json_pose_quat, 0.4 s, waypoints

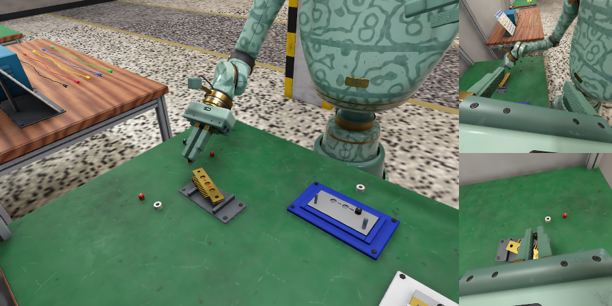R 548 -278 104, 83 -8 -55, -9 -100 1, 9. L 376 107 374, -22 -89 -40, -89 35 -30, 110. Camera 977 81 489, -70 -42 -58, -48 88 -6
{"right": {"position": [0.548, -0.278, 0.104], "rotation": [0.024, 0.879, -0.036, 0.474], "gripper": 0.009}, "left": {"position": [0.376, 0.107, 0.374], "rotation": [0.371, 0.397, -0.735, 0.406], "gripper": 0.110}}

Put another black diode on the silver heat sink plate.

{"right": {"position": [0.514, -0.123, 0.104], "rotation": [-0.052, 0.874, 0.104, 0.471], "gripper": 0.000}, "left": {"position": [0.376, 0.107, 0.375]}}
